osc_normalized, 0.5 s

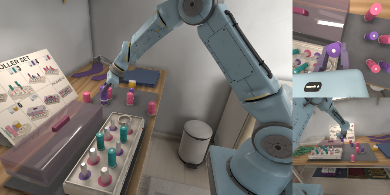R 654 -218 174, 54 20 -82, 35 -94 1, 30. Base. Camera 364 413 523, 13 -86 -50, -98 -19 7

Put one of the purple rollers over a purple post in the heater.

[-0.368, 0.552, 0.077, -0.006, 0.004, 0.428, 1.00, 0.000, 0.000, 0.000]
